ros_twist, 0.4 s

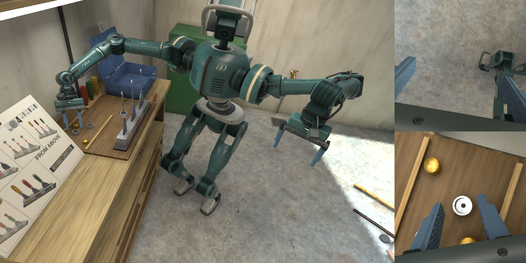R 573 -377 817, 24 44 -87, 87 -49 -1, 44. L 310 471 1044, 0 0 -100, 0 -100 0, 110. Base. Camera 937 474 1481, -68 -40 -61, -59 80 13

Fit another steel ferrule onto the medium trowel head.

right_twist: {linear: {x: 0.000, y: 0.000, z: -0.066}, angular: {x: 0.00, y: 0.00, z: 0.00}}
right_gripper: {position: 0.044}
left_twist: {linear: {x: 0.000, y: 0.000, z: 0.000}, angular: {x: 0.00, y: 0.00, z: 0.00}}
left_gripper: {position: 0.110}
cmd_vel: {linear: {x: 0.000, y: 0.000}, angular: {z: 0.000}}
